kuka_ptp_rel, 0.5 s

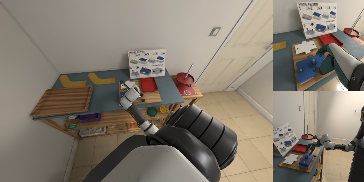R joints 0 6 106 -26 -71 90, 467 -342 934, 51 12 -85, 23 -97 0, 44, tips 15 17 124, 24 77 125, 6 77 125, -10 41 66, -22 39 59. Torso joints 440. Base. Head -41 50. Camera 49 -55 1539, 49 -42 -76, -65 -76 0

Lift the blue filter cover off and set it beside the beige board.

PTP_REL {A1 0.79, A2 -1.17, A3 -5.77, A4 -1.86, A5 4.58, A6 2.12}
GRIP(48.3)
SET_thumb({thumb_x -0.1, thumb_y -2.1, thumb_z 0.0})
SET_index({index_x 0.0, index_y 2.0, index_z 0.0})
SET_middle({middle_x 0.0, middle_y 2.0, middle_z 0.0})
